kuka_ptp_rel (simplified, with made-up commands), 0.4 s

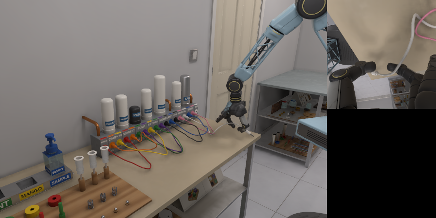R joints -71 32 -21 120 0 36 41, 418 395 855, 9 -19 -98, 98 21 5, 26, tips 0 -26 158, 30 124 157, 0 24 160, -30 125 157. Torso joints 450. Base. Camera -698 1157 1415, 91 -27 -33, -29 -96 0

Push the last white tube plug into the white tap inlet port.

PTP_REL {A1 0.09, A2 -1.17, A3 -0.13, A4 0.15, A5 1.34, A6 0.74, A7 1.53}
GRIP(13.4)
SET_thumb({thumb_x 0.0, thumb_y 5.8, thumb_z 0.2})
SET_middle({middle_x 0.0, middle_y -7.0, middle_z 0.1})
